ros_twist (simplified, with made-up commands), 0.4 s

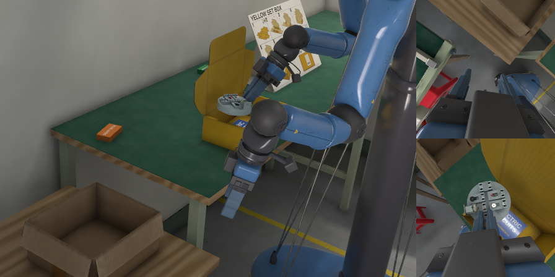R 326 -97 156, 57 17 -80, 29 -96 0, 9. L 461 454 142, 25 -7 -97, -24 -97 1, 64. Base. Camera 687 1548 870, -13 -88 -46, -99 11 8

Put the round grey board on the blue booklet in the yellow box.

right_twist: {linear: {x: -0.034, y: -0.048, z: -0.035}, angular: {x: -0.01, y: 0.08, z: -0.14}}
right_gripper: {position: 0.006}
left_twist: {linear: {x: 0.000, y: 0.000, z: 0.000}, angular: {x: 0.00, y: 0.00, z: 0.00}}
left_gripper: {position: 0.064}
cmd_vel: {linear: {x: 0.000, y: 0.000}, angular: {z: 0.000}}
